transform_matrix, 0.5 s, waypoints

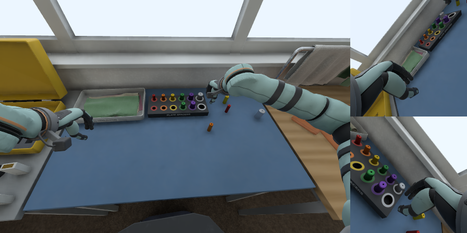R 593 -233 93, 6 0 -100, 100 0 6, 27, tips 13 20 105, 17 60 105, 3 59 105. L 441 206 148, 0 0 -100, -98 18 0, 20, tips 13 -23 105, 18 -55 105, 3 -56 105. Base. Head -8 38. Camera 208 -12 492, 60 -11 -79, -14 -99 4
right matrix: -0.001 0.998 0.056 0.593 1.000 0.001 0.000 -0.233 0.000 0.056 -0.998 0.093; gripper: 0.027; thumb: 0.013 0.020 0.105; index: 0.017 0.060 0.105; middle: 0.003 0.059 0.105
left matrix: -0.175 -0.985 0.000 0.441 -0.985 0.175 -0.004 0.206 0.004 -0.001 -1.000 0.148; gripper: 0.020; thumb: 0.013 -0.023 0.105; index: 0.018 -0.055 0.105; middle: 0.003 -0.056 0.105
base: 0.000 0.000 0.000
head: -0.141 0.663

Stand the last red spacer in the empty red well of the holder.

right matrix: 0.000 0.999 0.053 0.581 1.000 0.000 -0.003 -0.324 -0.003 0.053 -0.999 0.083; index: 0.018 0.059 0.105
left matrix: -0.175 -0.985 0.000 0.441 -0.985 0.175 -0.002 0.206 0.002 0.000 -1.000 0.148; thumb: 0.013 -0.022 0.104; middle: 0.004 -0.056 0.105
head: -0.143 0.664
